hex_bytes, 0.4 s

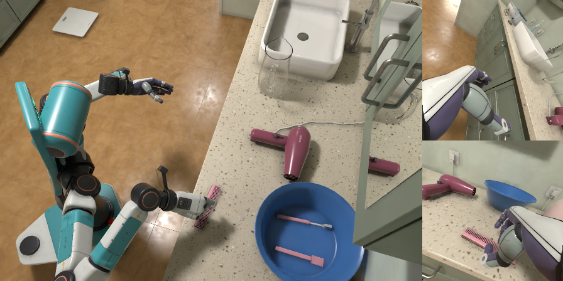R -53 1033 341, 29 90 31, 92 -19 -33, 21, tips 17 20 106, 17 76 105, 6 36 86, -9 31 78, -18 32 70. L -210 1042 786, 87 29 -40, -26 -43 -87, 93, tips 15 10 122, 21 -103 119, 4 -105 123, -13 -106 119, -28 -101 98. Camera 1937, -2 88 48, 100 3 0

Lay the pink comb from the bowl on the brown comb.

91376758C5908046FEC598008008008008008008008008008008008008008008008007FF800800800800000800800800800800800800800800800800800800800800
